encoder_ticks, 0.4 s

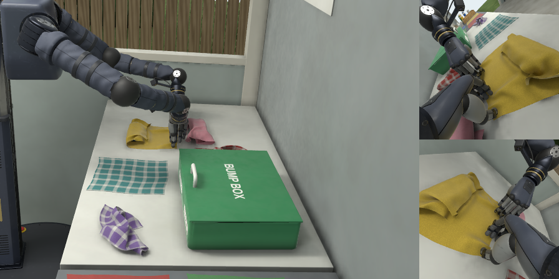R joints 64 33 -91 75 103 -43 -54, 546 -93 15, 0 0 -100, 16 99 0, 30, tips 15 24 124, 21 68 125, 4 70 125, -13 64 122, -27 68 109. L joints 50 14 -51 54 80 -74 -76, 571 48 15, 0 0 -100, 15 99 0, 29, tips 15 -25 124, 21 -71 126, 4 -67 125, -13 -68 121, -27 -65 109. Torso joints 748. Base. Camera 187 -1924 832, 25 89 -39, 97 -23 8
2775,2425,1015,2900,3220,1556,1438,30,15,24,124,21,68,125,4,70,125,-13,64,122,-27,68,109,2612,2202,1465,2668,2955,1201,1178,29,15,-25,124,21,-71,126,4,-67,125,-13,-68,121,-27,-65,109,748,0,0,2048

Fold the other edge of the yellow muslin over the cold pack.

2774,2418,1015,2891,3220,1555,1437,16,15,32,125,21,60,125,4,62,125,-13,54,122,-27,60,109,2614,2195,1463,2658,2952,1203,1177,15,15,-32,124,21,-63,125,4,-59,125,-13,-62,121,-27,-57,109,748,0,0,2048
